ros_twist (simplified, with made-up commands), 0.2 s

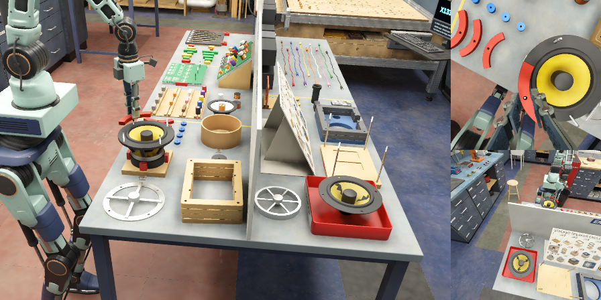R 338 62 179, 1 0 -100, 73 -69 0, 21. Base. Camera 757 -1196 831, -6 85 -53, 99 10 4

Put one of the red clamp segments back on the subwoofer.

twist: {linear: {x: 0.000, y: 0.000, z: -0.023}, angular: {x: 0.00, y: 0.00, z: 0.00}}
gripper: {position: 0.012}
cmd_vel: {linear: {x: 0.000, y: 0.000}, angular: {z: 0.00}}
